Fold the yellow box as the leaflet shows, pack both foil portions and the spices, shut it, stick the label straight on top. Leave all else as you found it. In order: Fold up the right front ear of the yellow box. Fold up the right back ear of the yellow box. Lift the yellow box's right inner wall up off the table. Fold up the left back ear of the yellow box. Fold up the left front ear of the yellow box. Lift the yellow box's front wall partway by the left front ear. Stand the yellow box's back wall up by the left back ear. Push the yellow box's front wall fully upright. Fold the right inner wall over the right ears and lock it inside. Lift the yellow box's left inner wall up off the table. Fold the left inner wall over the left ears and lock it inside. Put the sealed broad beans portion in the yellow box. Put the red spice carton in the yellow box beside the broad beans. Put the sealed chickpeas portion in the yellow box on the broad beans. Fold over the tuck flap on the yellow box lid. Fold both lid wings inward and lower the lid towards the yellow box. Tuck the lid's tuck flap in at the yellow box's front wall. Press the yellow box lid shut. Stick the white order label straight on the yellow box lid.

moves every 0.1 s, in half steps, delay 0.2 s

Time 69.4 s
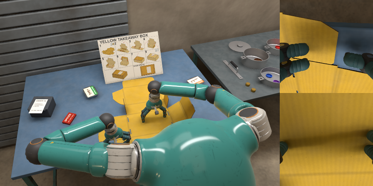C543 R516757470500600500402500481112t500435646i512564646m488564646e589698453 L468757426514598517403517482043t500531630i512471630m488470630e406684368

Rt500511502m500499501 L519514505
L519512505
L518510503t500501503
Rt500511503 L516508502
L513502503t500500504
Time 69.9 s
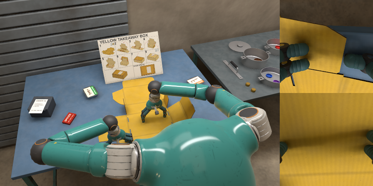C543 R516757470499600500402499481112t500435645i512564646m488563647e589698453 L471761427513598517403516482043t500531627i512471630m488470630e407688370

L510494503
Rm500500501 L509484502t500497503
L509476502t500495501
Ri500497501 L512468504t500493499
L518462506t500492498
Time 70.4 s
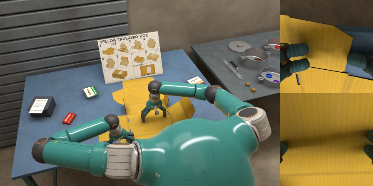C543 R516757470499600500402499481112t500435645i512563647m488563647e589698453 L473759427513598516403516482048t500536632i512471630m488470630e408688372

L527458508t500491497
Ri500498501m500501500 L538456509t500489496
Ri500499501 L555458514
L568468517t500488495
Ri500501500 L578488520t500488497
